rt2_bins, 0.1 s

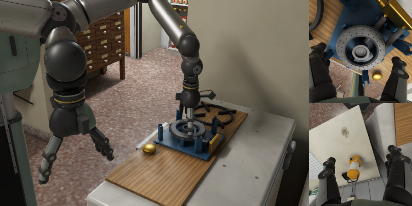R 563 18 1117, 0 0 -100, 0 100 0, 126, tips 0 -75 145, 23 74 147, 0 74 147, -23 74 147. L 400 580 938, -1 3 -100, 73 -68 -2, 126, tips 0 88 137, 23 -86 140, 0 -86 139, -23 -86 139. Base. Camera 1086 -236 1542, -66 61 -44, 67 74 2

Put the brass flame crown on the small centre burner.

0 128 128 128 128 128 128 0 128 128 128 128 128 128 128 128 128 128 128 128 128 128 129 128 128 128 0 128 128 128 128 128 128 128 128 128 128 128 128 128 128 128
